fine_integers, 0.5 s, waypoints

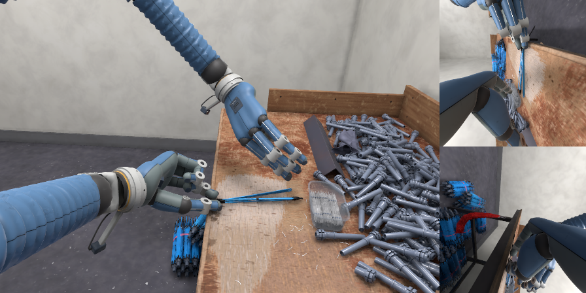R 706 306 737, 89 20 -42, -19 98 6, 8, tips 25 50 198, 29 99 200, 11 70 120, -18 65 106. L 897 447 800, 82 0 -57, 2 100 3, 154, tips 26 17 196, 37 -167 198, 7 -168 200, -22 -169 194. Camera 749 -357 1219, -3 89 -45, 100 5 3
70581,30561,73689,-1579,20015,1832,834,2521,5044,19820,2886,9920,20015,1074,7015,11962,-1841,6453,10619,89687,44702,80009,437,21805,173,15360,2649,1738,19636,3706,-16713,19847,703,-16775,19954,-2203,-16859,19365

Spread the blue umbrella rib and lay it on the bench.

70618,30558,73550,-1724,20066,1828,0,2605,6055,19839,2988,8972,20054,1069,7005,11913,-1841,6453,10631,89713,44734,79961,436,21779,190,15360,2642,1729,19639,3711,-16703,19851,703,-16764,19956,-2208,-16857,19365
